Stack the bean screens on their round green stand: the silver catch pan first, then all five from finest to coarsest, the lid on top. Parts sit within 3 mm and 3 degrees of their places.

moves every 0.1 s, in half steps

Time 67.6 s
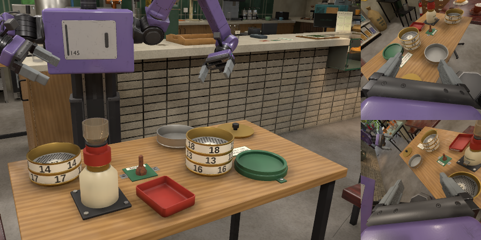C520 R408551500584552515497533406094e298518547 L531567563468549419419530550094e503473588

hold
B497500494
B488500479
B477501460
R493496507 L495496504 B469502445
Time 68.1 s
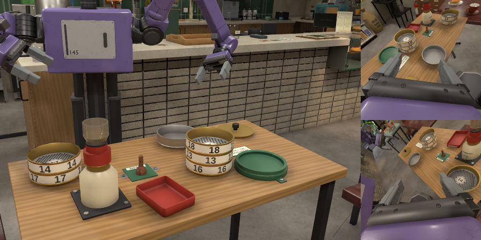C520 R398551506584553509490533406094e294518557 L526568559462549422423530556094e500473588

B466502441
B469501448
B477501462
B489500479
R506504492
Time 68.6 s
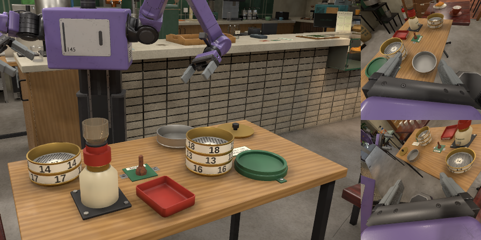C520 R379550522585552497476532408094e282518590 L513567556451549427432531566094e491473586

R504504491 L502502494
hold
L500498504
hold
L501500503
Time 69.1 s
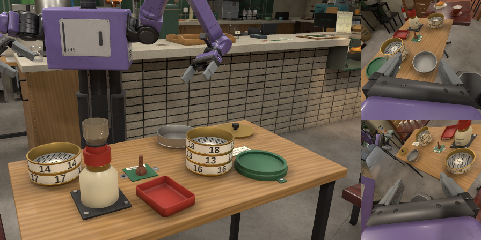C520 R380550521585552497477533408094e282518589 L513567555452549427431531566094e491473586

hold
hold
hold
hold
hold
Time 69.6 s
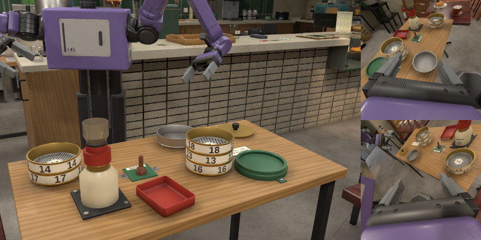C520 R380551520585552497477533408094e282518589 L514567555451549427432531566094e491473586

L499500497
L497502492497500501500
L489506485494500504500
L482510476489502506500
L475512464484502509500
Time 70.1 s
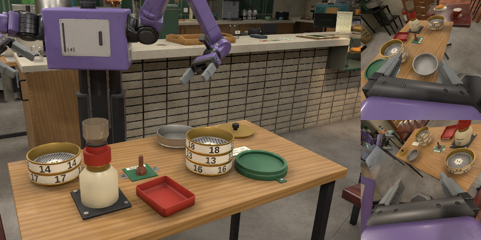C520 R379551520585552497477533408094e282518589 L512568553450545426431531565094e493474586

L467514453478500511500
L461514441473498513500
L454514432470496516500e542530491
L447508423465494518500
L443502417462490519500
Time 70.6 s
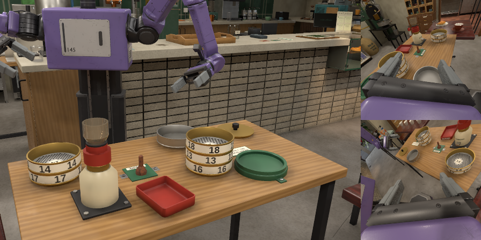C520 R379551520585552497477533408094e282518589 L503571540448524418427536558094e501479585

L440494412459484522500
L440482407457478526500
L446472403455470527500
L453460402456464530500
L467456405460454529500e565568509
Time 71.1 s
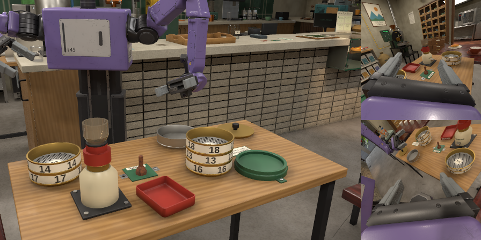C520 R380551520585552497477533408094e282518589 L492567521462489408412536532094e512488585

L481462413469446529500e565574511
L498480424482436523500e564580513
L512504438501430520500e559586515
L524526451517426517500e554590515
L533542466532428517500e551590523
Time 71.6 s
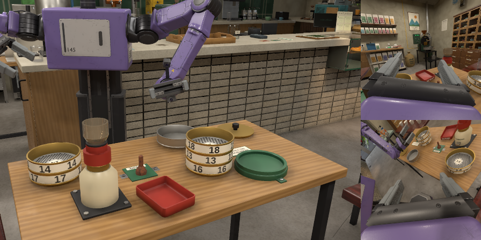C520 R380551520585552497477533408094e282518589 L492565506508481402404523487094e525504587

L542550480544430520500e546588529
L547554495554436521500e546586542
L550554509561444524500e545578555
L552550521565454526500e541572564
L552544531566464528500e538564573
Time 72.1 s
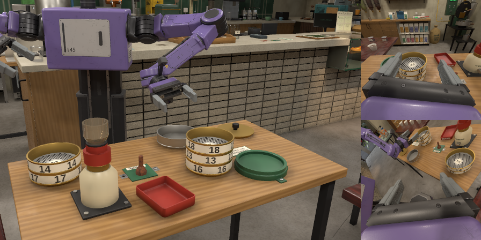C520 R379551520585552497477533408094e282518589 L502575506548521415412521456094e534521595

L548536541564472530500e534556576
L544526547560482533500e528546580
L539514552555490535500e522536586
L536500555551496535500
L531488558542502534500
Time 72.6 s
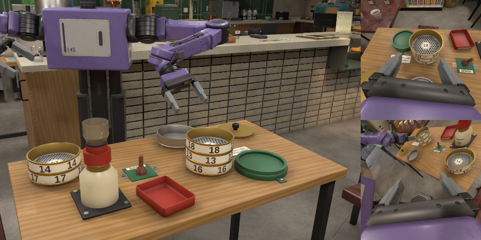C520 R380551520585552497477533408094e282518589 L511579516546562436413519455094e539530611

Re502500501 L527476556537508532500e508516587
L523468556529512531500e505506586
Re502496501 L522458554524514527500e500492582
L519450550516516524500e499488579
L514446546512518520500e495488571
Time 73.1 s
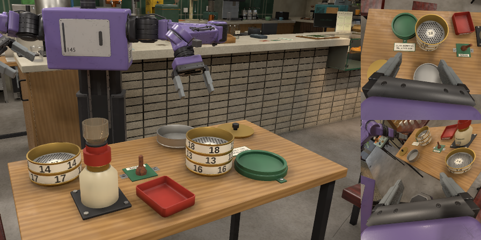C520 R380551520585552497477533408094e283517589 L515572527527580447406509466094e540532629

Re501504498 L509442542507518516500e495484567
L506444539506516513500e490484558
L503448536503516510500e488480551
L502452529501514509500e490484546
L500458526500512506500e490484537
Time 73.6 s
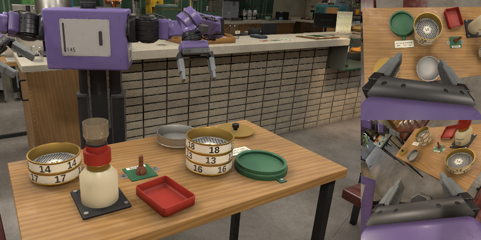C520 R379551520585552497477533408094e282518589 L516562534514583446403502477094e538529640

L500466522500510504500e492486531
L499474514499508502500e494488521
L499484508499506502500
L499490504
hold
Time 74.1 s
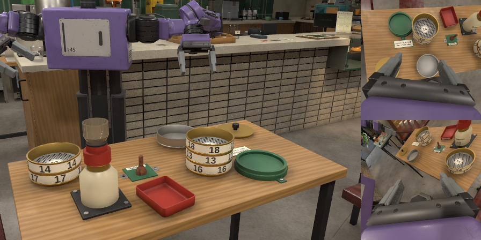C520 R379551520585552497477533408094e282518589 L516557537510583445402500482094e537527645

hold
hold
L500524500500500500460
L500552500500500500460
L500590500500500500460
L500616500500500500469
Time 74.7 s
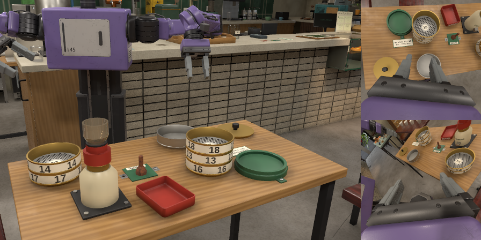C520 R379551520585552497477533408094e282518589 L516564536510583445402500482047e537527646

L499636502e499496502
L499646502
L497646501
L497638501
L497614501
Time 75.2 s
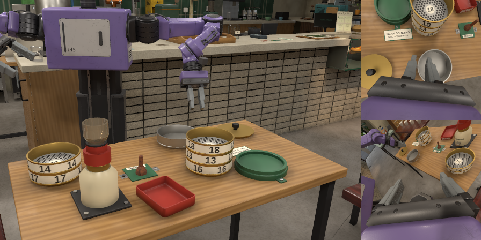C520 R379551520585552497477533408094e282518589 L516592536510583445402500482025e538527644

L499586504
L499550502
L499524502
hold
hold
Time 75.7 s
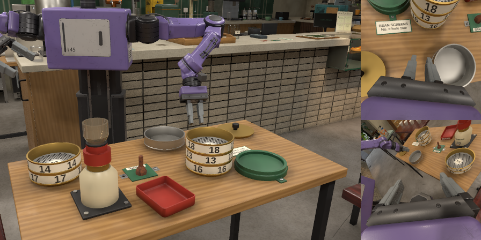C520 R380551520585552497477533408094e282518589 L516603537510583445402500482025e538528640

hold
L486498492
L468498483500504500500
L446498472500506500500
L433500467500508500500
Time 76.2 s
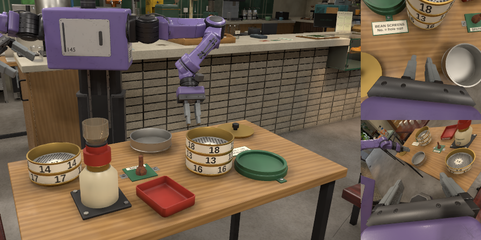C520 R380551520585552497477533408094e282518589 L512603535509583445401500483025e539529637

L437500469
L449500476500506500500
L469498486
hold
L494498498
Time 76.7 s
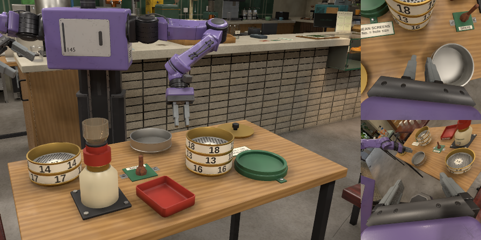C520 R379551520585552497477533408094e282518589 L503603530507583445401500487025e540531628

hold
hold
hold
L480500492
L462500483500498500500
L449500477
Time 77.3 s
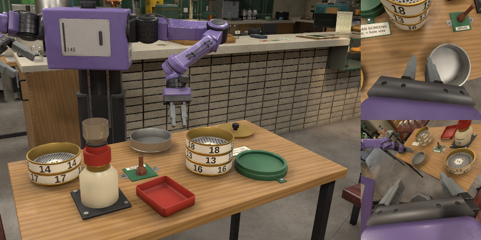C520 R380550520585552497477533408094e282518589 L499603528507583445401500486025e540532626

L449500477
L464500483
hold
hold
hold
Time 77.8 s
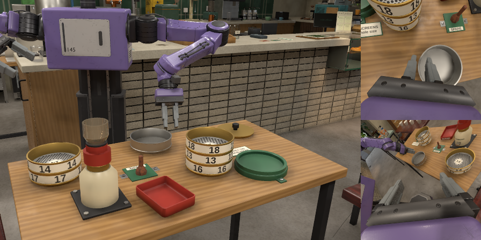C520 R380551520585552497477533408094e282518589 L493603526508583445401500486025e540533618

hold
hold
L499518502498500499500
L501534503
L501548503
L502548501
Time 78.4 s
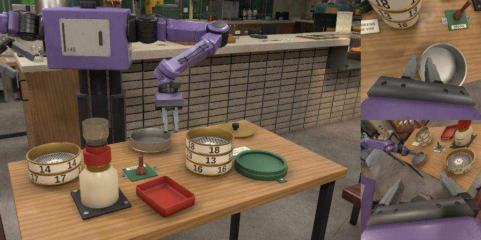C520 R380551520585552497477533408094e282518589 L494608526508583444401500486025e540533617

L500542500
L498530499
L500518500
hold
hold
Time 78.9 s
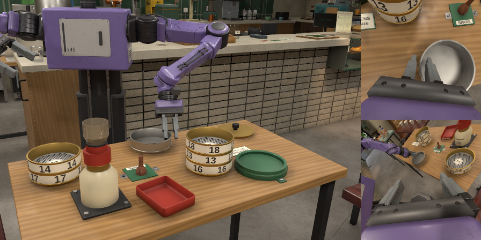C520 R379551520585552497477533408094e282518589 L494613526508583444401500486025e540534615

L499500502500500500475
hold
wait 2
L500496500
L500480500
L500462500
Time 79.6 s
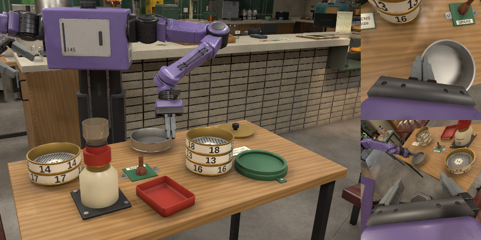C520 R380551520585552497477533408094e282518589 L494612526508583445401501486006e540534615

L498450499
L500448500
L498464499
L500478500
hold
